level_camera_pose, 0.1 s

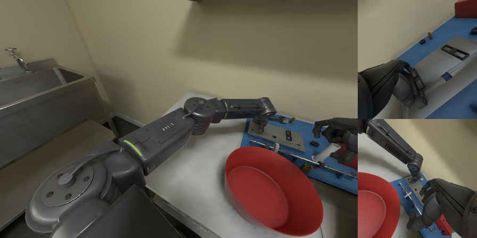R 366 259 191, 0 100 0, 18 0 98, 31, tips 13 9 91, 13 70 91, 6 37 63, -8 34 55, -18 32 50. L 421 454 445, 15 98 -11, -56 -1 -83, 21, tips 14 -16 91, 14 -63 92, 5 -38 53, -8 -35 47, -18 -35 43. Base. Head 41 40. Camera 479, 0 65 76, 100 0 0
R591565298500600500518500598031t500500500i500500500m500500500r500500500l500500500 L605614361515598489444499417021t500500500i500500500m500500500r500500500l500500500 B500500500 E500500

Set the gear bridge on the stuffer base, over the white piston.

L604613362516598489444500417006t502473487i504527484r500500499
